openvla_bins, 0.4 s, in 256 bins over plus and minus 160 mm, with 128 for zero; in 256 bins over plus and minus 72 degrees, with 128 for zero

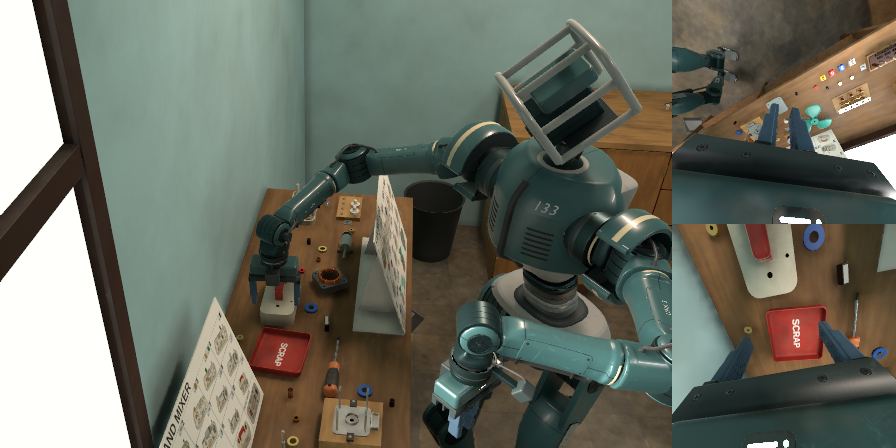R -148 184 1754, -2 82 58, 100 4 -3, 92. L 200 320 1140, -2 82 57, -75 36 -55, 16. Base. Camera 1275, 2 -82 -56

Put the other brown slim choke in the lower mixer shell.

128 128 128 128 128 128 214 128 128 128 128 128 128 38 138 141 128
